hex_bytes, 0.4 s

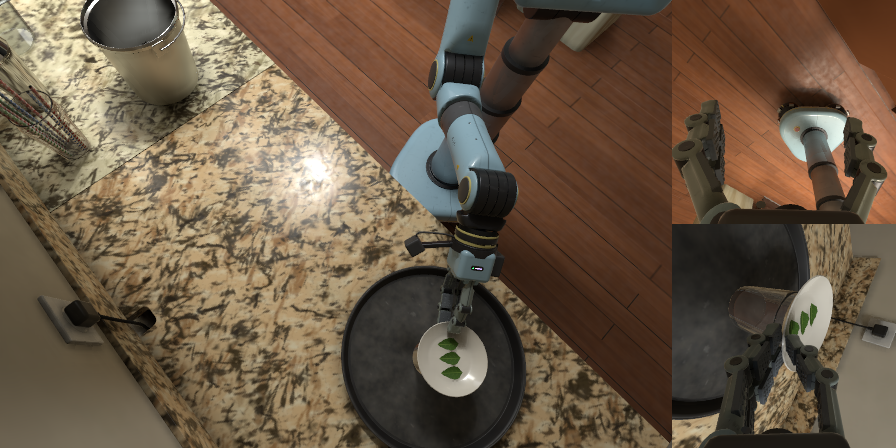R 218 651 54, -11 62 -78, -4 -79 -61, 4. L 743 700 137, 0 100 0, -100 0 5, 104. Camera 773, 3 94 34, 100 -4 0

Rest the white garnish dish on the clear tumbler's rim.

7EC7B2845800800800FF4800800800800800800000
